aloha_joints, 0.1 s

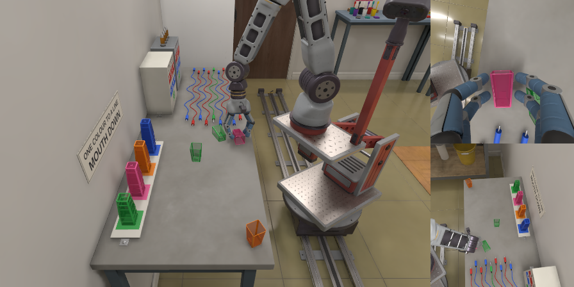R joints 23 15 142 31 28 -34, 617 -73 36, 8 23 -97, 95 -31 0, 45, tips 19 -30 147, 18 30 147, -18 30 147, -18 -30 147. Torso joints 382. Base. Camera 1152 667 680, -39 -69 -61, -87 50 0
[0.406, 0.264, 2.479, 0.548, 0.484, -0.587, 0.35, 0.019, -0.030, 0.147, 0.018, 0.030, 0.147, -0.018, 0.030, 0.147, -0.018, -0.030, 0.147, 0.382, 0.000, 0.000, 0.000]

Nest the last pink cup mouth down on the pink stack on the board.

[0.406, 0.263, 2.479, 0.547, 0.483, -0.587, 0.31, 0.019, -0.025, 0.147, 0.018, 0.026, 0.147, -0.018, 0.025, 0.147, -0.018, -0.026, 0.147, 0.382, 0.000, 0.000, 0.000]
